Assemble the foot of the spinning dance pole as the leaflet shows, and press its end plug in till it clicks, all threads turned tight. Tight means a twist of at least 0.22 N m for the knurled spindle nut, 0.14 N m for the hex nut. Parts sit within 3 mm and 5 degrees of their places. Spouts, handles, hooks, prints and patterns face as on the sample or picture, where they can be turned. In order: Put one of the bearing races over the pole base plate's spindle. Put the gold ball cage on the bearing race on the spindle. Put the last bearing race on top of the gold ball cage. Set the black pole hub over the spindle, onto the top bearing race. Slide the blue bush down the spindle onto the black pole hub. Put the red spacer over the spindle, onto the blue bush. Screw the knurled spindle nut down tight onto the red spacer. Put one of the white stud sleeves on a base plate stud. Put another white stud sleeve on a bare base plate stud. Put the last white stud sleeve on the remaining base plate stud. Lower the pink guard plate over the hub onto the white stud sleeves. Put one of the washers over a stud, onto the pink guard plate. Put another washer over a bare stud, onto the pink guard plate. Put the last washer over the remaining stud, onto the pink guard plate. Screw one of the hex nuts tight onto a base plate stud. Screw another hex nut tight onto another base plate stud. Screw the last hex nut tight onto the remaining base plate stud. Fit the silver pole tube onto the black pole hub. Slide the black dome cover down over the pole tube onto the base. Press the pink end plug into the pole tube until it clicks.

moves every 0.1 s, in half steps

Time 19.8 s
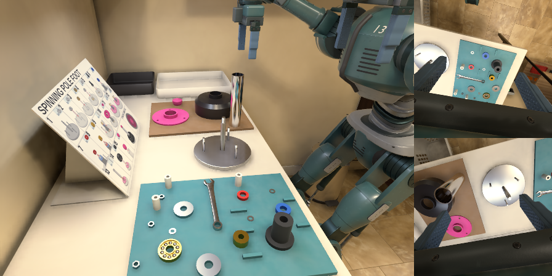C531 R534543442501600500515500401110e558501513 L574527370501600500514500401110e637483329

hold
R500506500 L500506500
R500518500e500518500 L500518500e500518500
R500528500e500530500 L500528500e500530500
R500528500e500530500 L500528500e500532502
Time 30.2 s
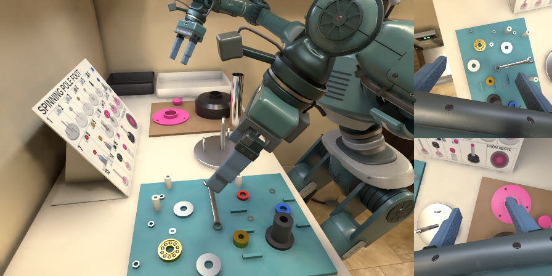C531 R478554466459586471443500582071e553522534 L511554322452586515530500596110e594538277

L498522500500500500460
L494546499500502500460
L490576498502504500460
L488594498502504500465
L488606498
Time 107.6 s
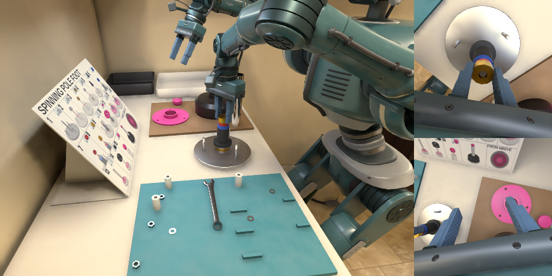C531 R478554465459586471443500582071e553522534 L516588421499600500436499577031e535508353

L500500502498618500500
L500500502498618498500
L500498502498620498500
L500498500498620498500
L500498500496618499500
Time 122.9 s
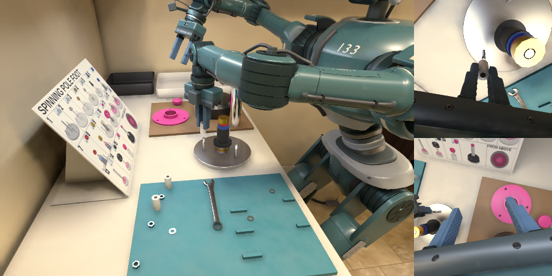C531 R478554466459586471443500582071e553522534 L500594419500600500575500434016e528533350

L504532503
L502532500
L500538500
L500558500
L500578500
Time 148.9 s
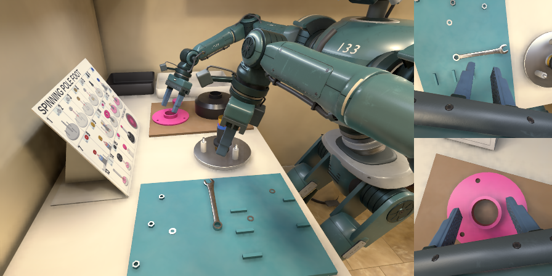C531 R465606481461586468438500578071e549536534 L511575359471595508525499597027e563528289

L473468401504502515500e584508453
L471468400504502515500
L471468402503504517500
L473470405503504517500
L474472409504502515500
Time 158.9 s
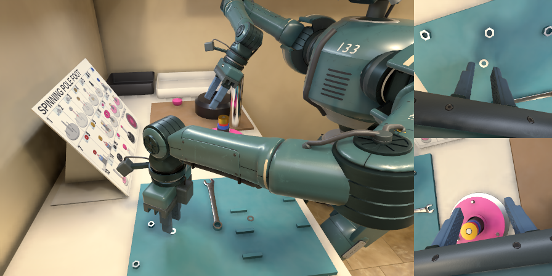C531 R505576431452587489478500598066e530512511 L485611340499600500536500593027e548543301

R440452573500476500500
R444452574500476500500
R446450574502476500500
R447452577502476500500
R447452577502478500500
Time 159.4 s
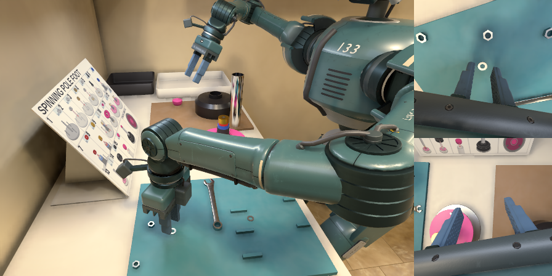C531 R490563450455587479458500591066e546521530 L485612340500600500536500593027e547544302

R450454575502478500500e536514526
R454458570502478500500
R465466553500482502500
R476476537500488502500
R487488518
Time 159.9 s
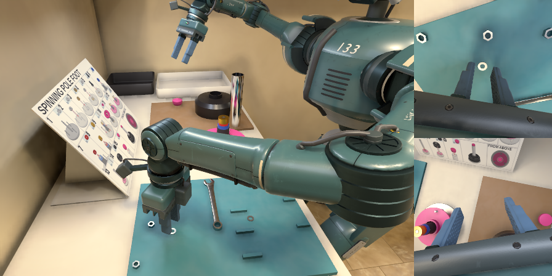C531 R479553466459586472443500582066e553524534 L485612340499600500536500593027e547544302

hold
hold
hold
L500512500
L502524498500500498500
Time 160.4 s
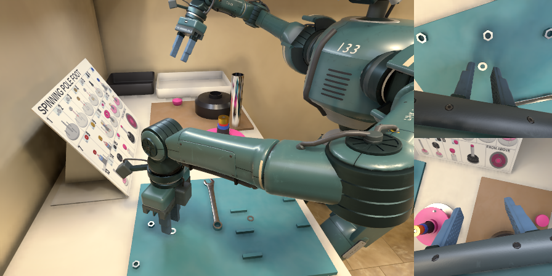C531 R479553466459587472443500582066e553524534 L485612340499600500536500593027e547544302

L502526498
L502520498
hold
hold
L500502500500500500473
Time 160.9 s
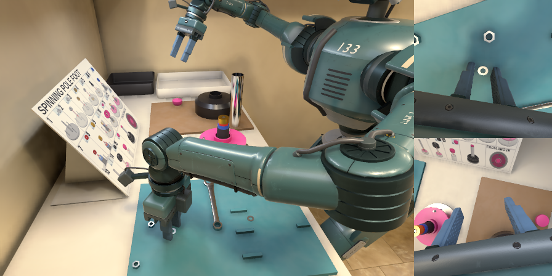C531 R479553466459587472443500582066e553524534 L485616340500600500536500593027e547546302

hold
hold
hold
hold
hold
L499482504
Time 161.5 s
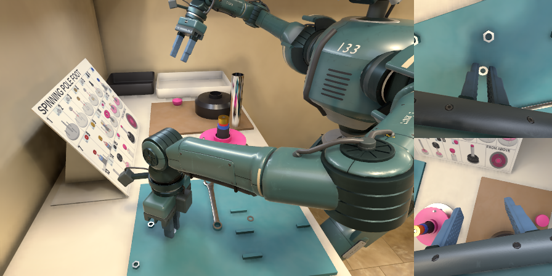C531 R479553466459586472443500582066e553524534 L485616340500600500536500593014e547546302

L502462512
L509456544
L518466578
L519474596
L520480600
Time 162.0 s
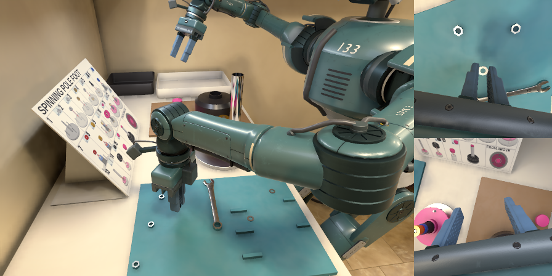C531 R479553466459587472443500582066e553524534 L488608354500600500536500593014e544542306

L522482601500500500500
L522482603
L520482602
L520482602e466488559
L520482600e469488566
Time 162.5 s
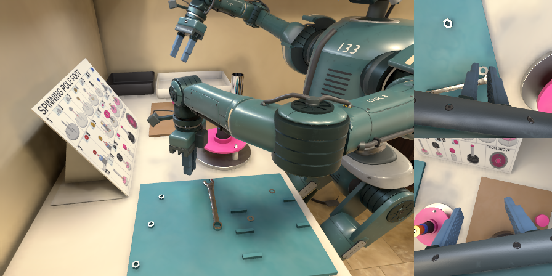C531 R479553466459587472443500582066e553524534 L493603380500600500536500593014e535540320

L522482601e473488567
L522484601
L520482600
L521482598
L521484595
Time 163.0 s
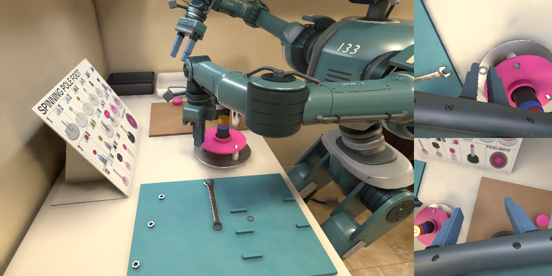C531 R479553466459587472443500582066e553524534 L498598407500600500536500593014e529538339

L516488576
L512492553
L506496527
hold
hold
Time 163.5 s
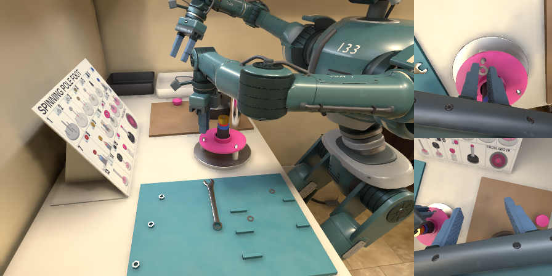C531 R479553466459587472443500582066e553524534 L501597419500600500536500593014e528537350

L498500498
hold
hold
L498514500
L496530501
L496534501
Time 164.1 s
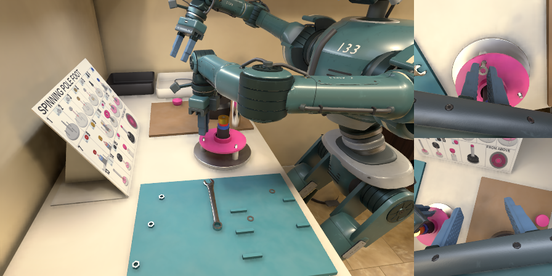C531 R479553466459587472443500582066e553524534 L501598419500600500536500593014e528539350

L498528502500500502500
L500522500
L500520500
hold
hold
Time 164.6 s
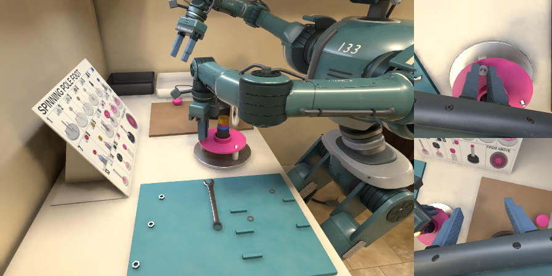C531 R479552466458586472443499582066e553524534 L500603419499600500536500593014e528541350

hold
L500500500
L500486498
L504480499500494500500
L508480499500486500500
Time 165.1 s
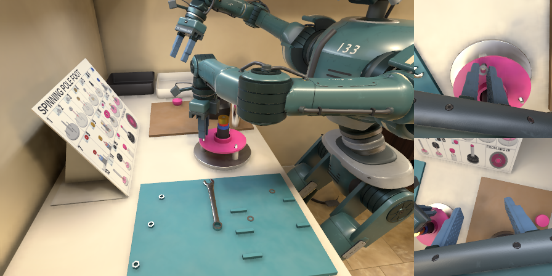C531 R479553466459587472443500582066e553524534 L501601419500600500533500594013e528539350

L512488498500476500500
L514496498500470500500
L514502498500472500500
L512506500500478500500
L508516499500488498500
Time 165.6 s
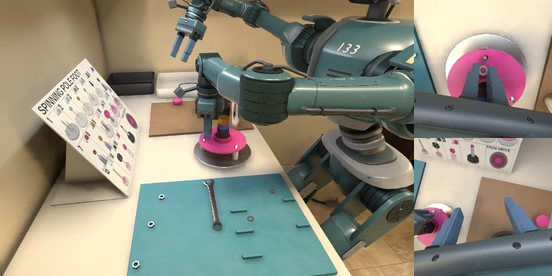C531 R479553466459586472443500582066e553524534 L504601418500600500512500599013e528539348

L504524501
L500524500500498500500
L500518500
L500514500
L500516500
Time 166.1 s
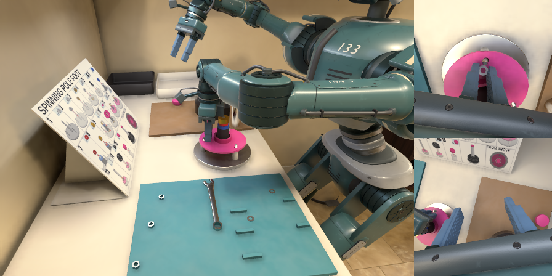C531 R479552466458586472443500582066e553524534 L504604418499600500510500599014e528541348

L500518500
hold
hold
L498510498
L498508498500500500510
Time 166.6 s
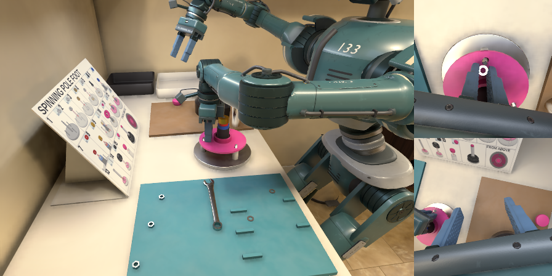C531 R479553466458586472443500582066e553524534 L505604418500600500511500599015e528541348

L498506500500500500507
R500500500
hold
hold
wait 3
L500500500500500500480
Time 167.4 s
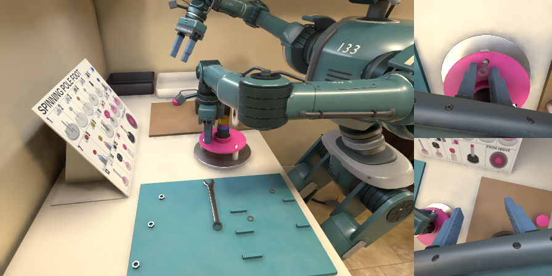C531 R479553466459587472443500582066e553524534 L504605418500600500511500599021e528541348

hold
hold
hold
hold
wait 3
L500490500
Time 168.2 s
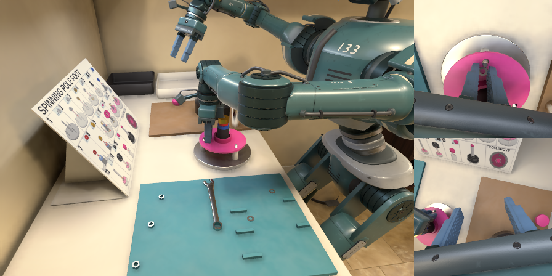C531 R479553466459587472443500582066e553524534 L504605418500600500511500599014e528541348

L500478500
L492478501
L486488502
L480498501
L480500501
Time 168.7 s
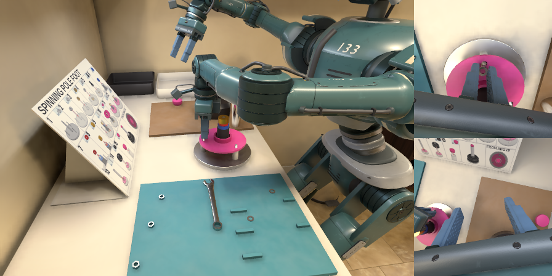C531 R479553466459587472443500582066e553524534 L502601419500600500511500599014e528539349

L488502500
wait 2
L500500500
hold
L500504500
L500506502
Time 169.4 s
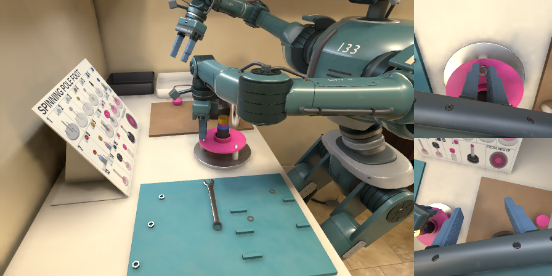C531 R479553466459587472443500582066e553524534 L500602419500600500511500599014e528540350

L500510502
L500510500
L500514500
L500518500
L500518500500500498500
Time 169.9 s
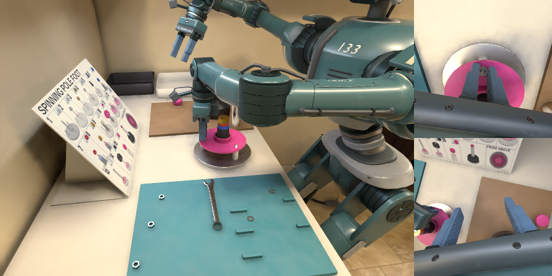C531 R479553466458586472443500582066e553524534 L500605419500600500511500599014e528541350

hold
hold
hold
L500500500500500500510
hold
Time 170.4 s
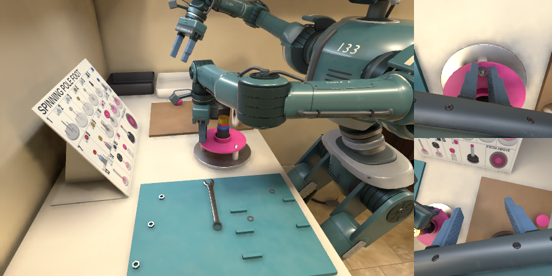C531 R479553466459587472443500582066e553524534 L500605419500600500511500599021e528542350

hold
hold
L500496500
L500478500
L500456498
L512430488
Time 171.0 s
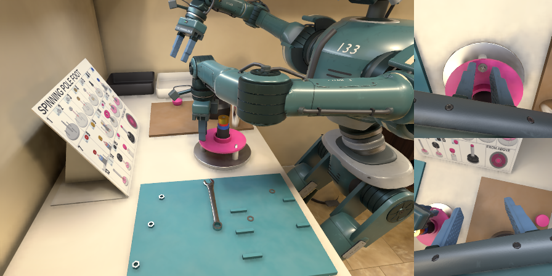C531 R479553466459587472443500582066e553524534 L500601419500600500511500599024e528539350

L526420474500502500503
L546440453500504500500
L565472435500504500500
L574500427500504500500
L577514425
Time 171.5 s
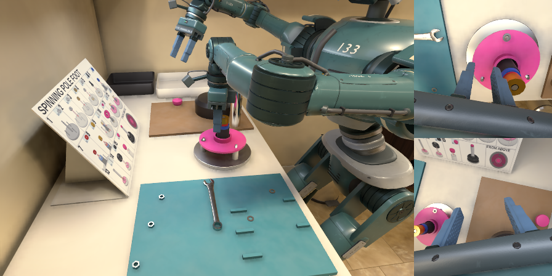C531 R479553466459586472443500582066e553524534 L513589406499600500513500599027e531532334

L577522425500504498500
L577524423498504498500
L577524423498504498500
L577524425498504498500
L576528427500504498500
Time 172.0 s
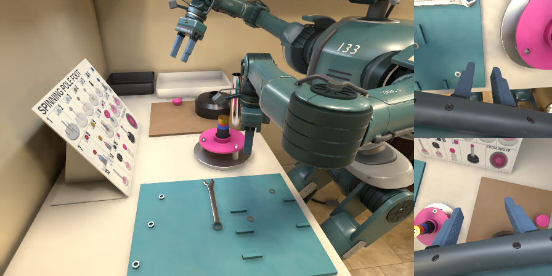C531 R479553466459586472443500582066e553524534 L533594387500600500517500599027e539535313

L574536429500504498500e549514431
L560554441500504500500
L543570456
L526570476
L509554491
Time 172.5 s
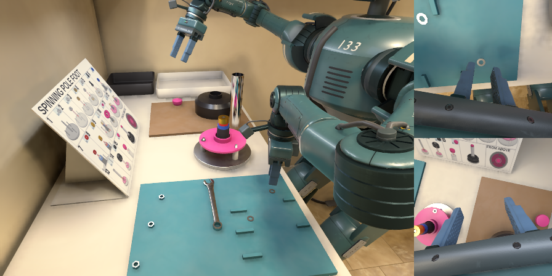C531 R479553466459587472443500582066e553523534 L547608374500600501519500598027e550543300

L502530498
L500510500
hold
hold
hold
L500510500
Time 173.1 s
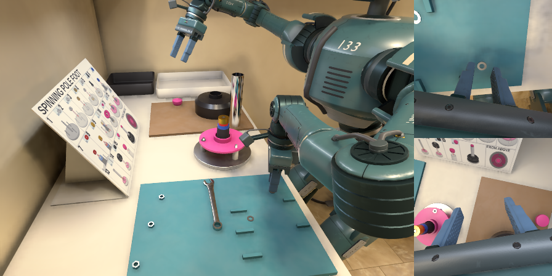C531 R479553466459587472443500582066e553523534 L547612373500600500519500598027e550545300

L500522498
L500524498
L500516498
L500508500
hold
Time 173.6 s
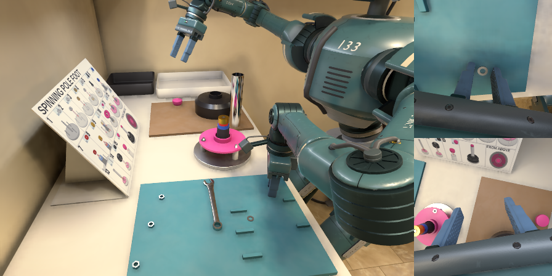C531 R479553466459586472443500582066e553523534 L547616373500600500519500598027e550548300

L500500500
L500500500500502500473
hold
hold
hold
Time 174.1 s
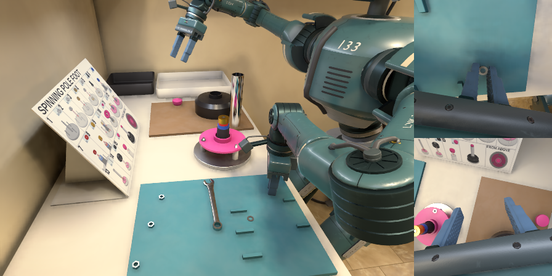C531 R479553466459587472443500582066e553523534 L547616373500600500520500598014e550547300

hold
hold
L500478502
L496456512
L486442536
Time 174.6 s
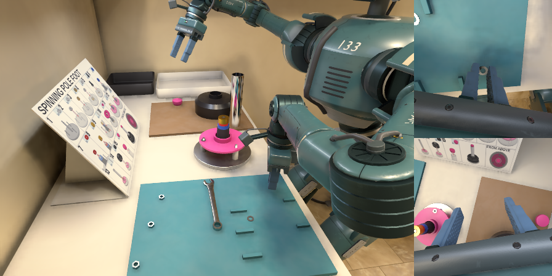C531 R479553466459587472443500582066e553523534 L547610375500600500520500598014e549545300

L476438563
L469438578
Re500500500 L467440582e444462582
L466442584
L466440586
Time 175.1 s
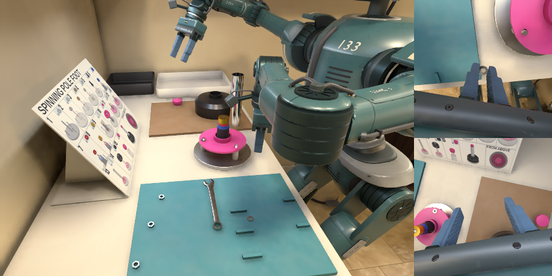C531 R479553466459587472443500582066e553523534 L538594395500600500520500598014e536537319

L466442586
L466442584500500500500
L466444584
L464446585
L463460591
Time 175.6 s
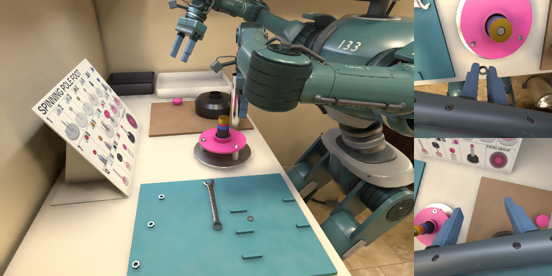C531 R479553466459587472443500582066e553523534 L529580417500600500520500598014e529529341

L463480593
L466520586
L471556568
L481586544
L490596523
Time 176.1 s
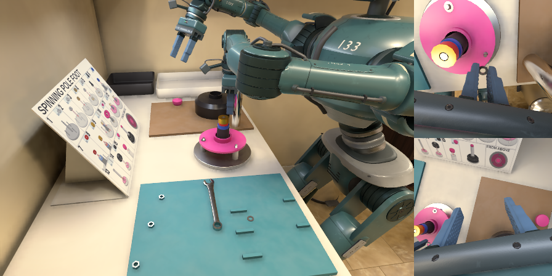C531 R479553466459587472443500582066e553523534 L522591435500600500520500598014e528532360

L497584508
L498560502
L500532500
hold
hold
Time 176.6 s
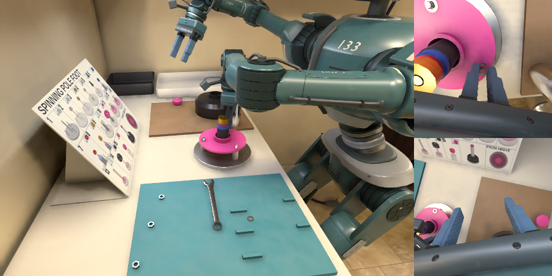C531 R479553466459586472443500582066e553523534 L522601436500600500520500598014e528539362

hold
L498504498
L498508498
L500510500
L500510500
L500514500
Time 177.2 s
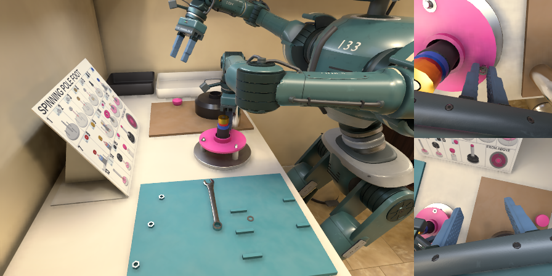C531 R479553466459587472443500582066e553523534 L522603435500600500520500598014e528540362

L500514500
L500510500
hold
hold
L500500500500500500510
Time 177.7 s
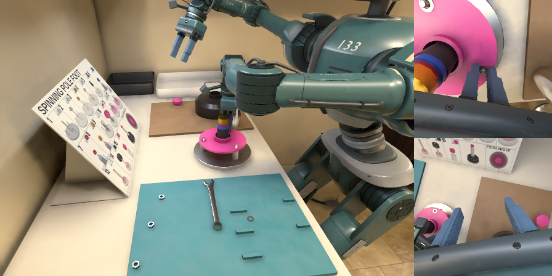C531 R479553466459586472443500582066e553523534 L522605435500600500520500598014e528541362

hold
hold
hold
L500498500
L500478500
L500450500
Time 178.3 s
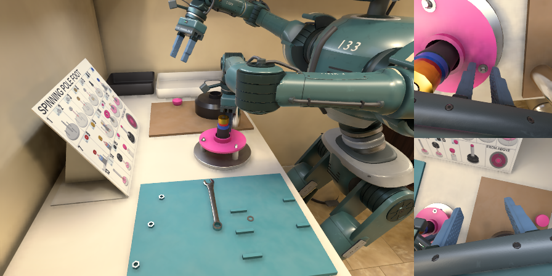C531 R479553466459587472443500582066e553523534 L522602435500600500520500598024e528540362

L501420494
L501404482498504500503
L503406456498510500500
L507424430500516500500
L507460406500522500500
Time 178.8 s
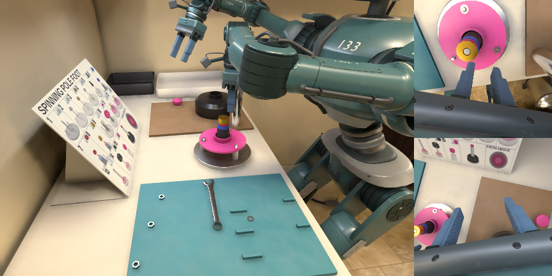C531 R479553466459586472443500582066e553523534 L523580425499600500528500596027e528529353

L507494394500526500500
L509518390498526498500
L510528388498526498500
L510532388498526500500
L509530390498526500500
